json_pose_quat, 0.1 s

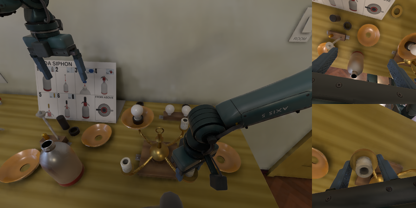R 317 -71 113, 1 2 -100, -55 83 1, 55. L 491 333 315, 0 0 -100, 0 -100 0, 110. Base. Camera 114 8 529, 77 7 -63, 9 -100 0
{"right": {"position": [0.317, -0.071, 0.113], "rotation": [0.009, -0.288, 0.957, 0.007], "gripper": 0.055}, "left": {"position": [0.491, 0.333, 0.315], "rotation": [0.000, 1.000, 0.001, 0.000], "gripper": 0.110}, "base": [0.000, 0.000, 0.000]}

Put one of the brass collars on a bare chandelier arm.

{"right": {"rotation": [0.008, -0.288, 0.957, 0.003], "gripper": 0.070}}
